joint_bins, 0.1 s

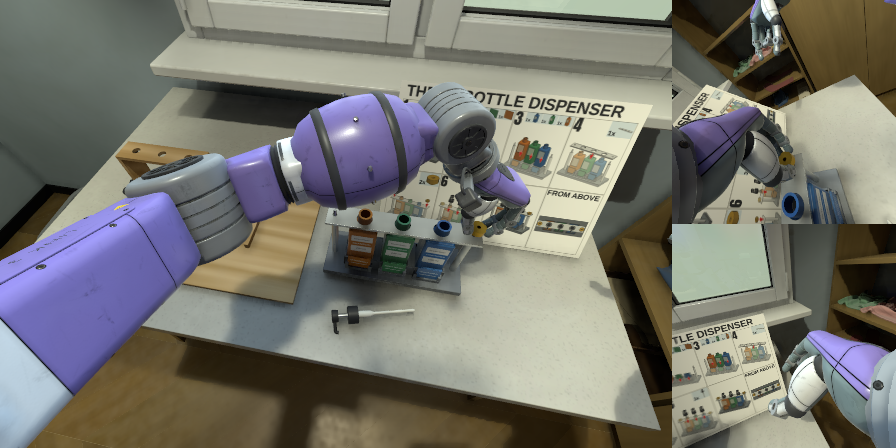R joints 27 21 52 122 44 -94 30, 408 -449 243, 45 45 -78, 71 -70 0, 31, tips 15 15 124, 15 78 125, 6 43 74, -10 40 66. L joints 85 -1 -74 78 64 -63 -8, 448 -214 162, 0 1 -100, -17 99 1, 17, tips 16 -30 124, 24 -60 125, 7 -62 125, -11 -43 56. Torso joints 457. Base. Head 3 54. Camera 148 4 573, 58 3 -81, 5 -100 0

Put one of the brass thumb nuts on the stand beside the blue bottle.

128 128 128 128 128 128 128 80 128 128 128 128 128 128 128 128 128 128 128 128 127 128 128 127 128 129 127 4 128 128 128 128 128 128 128 128 128 128 128 128 128 128 128 128 128 128
